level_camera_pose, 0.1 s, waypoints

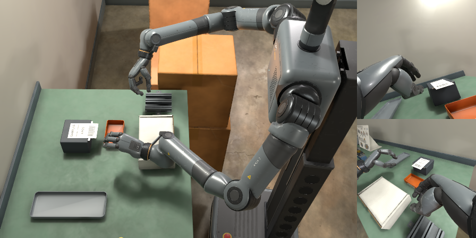R -110 1183 1146, 37 77 -51, -91 19 -37, 16, tips 16 31 124, 25 63 124, 6 63 124, -13 40 66. L -218 1195 888, -74 55 39, 63 77 11, 22, tips 17 -28 123, 25 -66 125, 6 -66 124, -14 -66 121. Base. Camera 1332, 2 77 64, 100 -3 0
R473796536537577449409519463016t500500500i500500500m500500500r500500500 L445799472426555539563577511022t500500500i500500500m500500500r500500500 B500500500

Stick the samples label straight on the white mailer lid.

R473796536537578449409519463016r500501500 L439803481425561525564577504022t500501501
